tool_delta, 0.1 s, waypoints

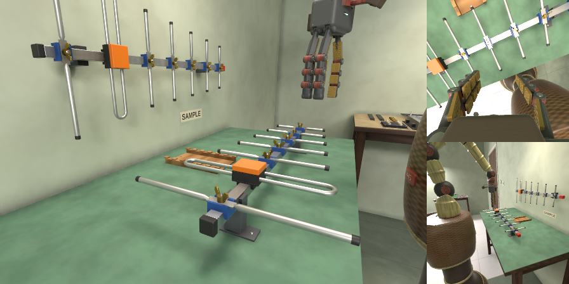R 248 21 533, -1 100 0, 77 1 64, 80. Base. Camera 246, 0 26 97, 100 0 0

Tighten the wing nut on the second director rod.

done
